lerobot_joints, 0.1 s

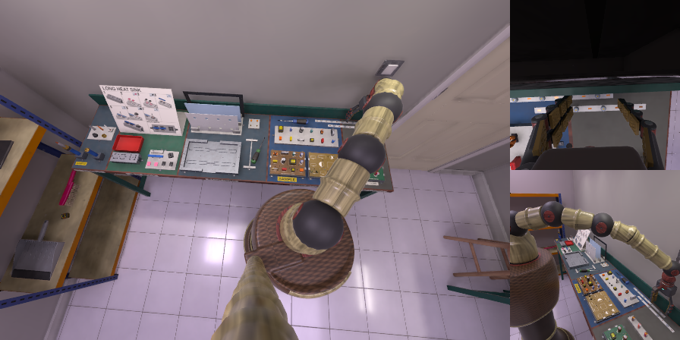R joints 50 76 13 35 2 52 -32, 563 -629 42, 5 -2 -100, -34 -94 0, 90. Torso joints 419. Base. Camera 33 166 1051, 34 -9 -93, -27 -96 0
{"j1.pos": 50.4, "j2.pos": 76.4, "j3.pos": 13.3, "j4.pos": 35.3, "j5.pos": 2.2, "j6.pos": 51.8, "j7.pos": -31.7, "grip.pos": 68, "t1.pos": 418.7, "forward.pos": 0.0, "left.pos": 0.0, "turn_left.pos": 0.0}

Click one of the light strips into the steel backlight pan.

{"j1.pos": 50.4, "j2.pos": 75.6, "j3.pos": 13.8, "j4.pos": 35.9, "j5.pos": 2.2, "j6.pos": 51.5, "j7.pos": -31.7, "grip.pos": 68, "t1.pos": 418.7, "forward.pos": 0.0, "left.pos": 0.0, "turn_left.pos": 0.0}
